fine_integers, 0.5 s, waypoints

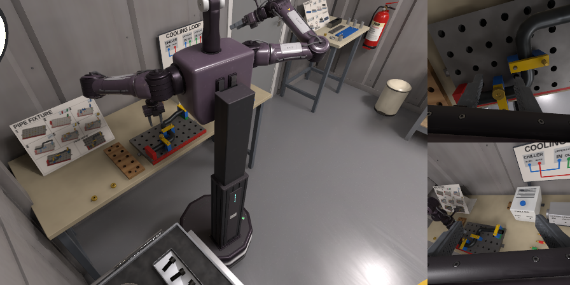R 374 -381 566, 62 61 -50, 51 -79 -33, 110. L 374 159 149, 0 0 -100, -17 -99 0, 48. Base. Camera -759 553 1126, 58 -41 -70, -57 -82 0
37434,-38146,56629,-22810,-4423,-11226,11000,37396,15852,14948,31267,-2651,-68,4754,0,0,0

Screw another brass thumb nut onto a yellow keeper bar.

37440,-38060,56647,-22820,-4430,-11222,11000,34660,28737,10277,30457,5241,-904,4754,-5,8,1
